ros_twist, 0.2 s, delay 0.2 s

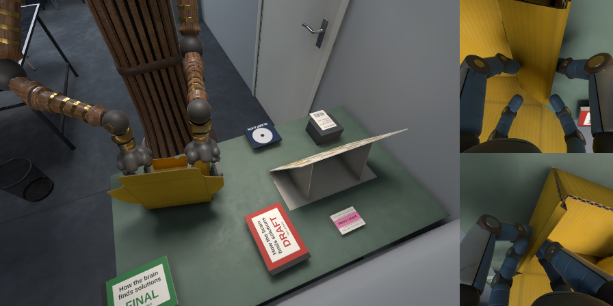R 621 -178 47, 35 1 -94, 62 75 24, 11, tips 0 -21 173, 0 4 179, -10 9 173, -13 -14 171. L 703 40 70, 35 -17 -92, -45 83 -32, 77, tips 0 49 179, 47 -1 178, 0 -48 179, -48 0 179. Base. Camera 1152 -17 849, -55 21 -81, 38 92 -2

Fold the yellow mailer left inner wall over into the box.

right_twist: {linear: {x: 0.007, y: -0.003, z: 0.029}, angular: {x: -0.04, y: -0.42, z: -0.30}}
right_gripper: {position: 0.014}
right_thumb: {thumb_x: 0.000, thumb_y: -0.015, thumb_z: 0.006}
right_index: {index_x: 0.061, index_y: 0.002, index_z: 0.019}
right_middle: {middle_x: -0.007, middle_y: 0.033, middle_z: 0.011}
right_ring: {ring_x: -0.025, ring_y: -0.011, ring_z: 0.007}
left_twist: {linear: {x: -0.002, y: 0.027, z: 0.007}, angular: {x: -0.02, y: -0.38, z: 0.01}}
left_gripper: {position: 0.075}
left_thumb: {thumb_x: 0.000, thumb_y: 0.000, thumb_z: 0.000}
left_index: {index_x: 0.000, index_y: 0.000, index_z: 0.000}
left_middle: {middle_x: 0.000, middle_y: 0.000, middle_z: 0.000}
left_ring: {ring_x: 0.000, ring_y: 0.000, ring_z: 0.000}
cmd_vel: {linear: {x: 0.000, y: 0.000}, angular: {z: 0.00}}
